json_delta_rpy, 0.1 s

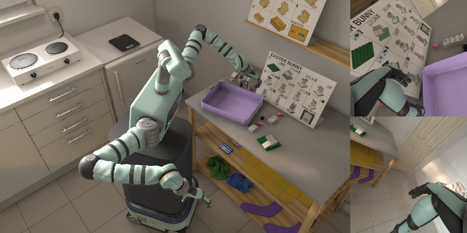R 379 -419 212, 0 0 -100, 99 17 0, 81, tips 13 -10 103, 18 89 104, 3 90 105. L 443 517 102, 0 0 -100, -93 -36 0, 54, tips 13 -6 104, 18 -73 105, 3 -72 105. Base. Camera 572 -1013 1298, -29 66 -70, 93 35 -5

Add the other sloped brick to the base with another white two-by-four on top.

{"left": {"position": {"x": 20.2, "y": -18.3, "z": -1.1}, "rotation": {"roll": 0.1, "pitch": 0.2, "yaw": -6.4}}}
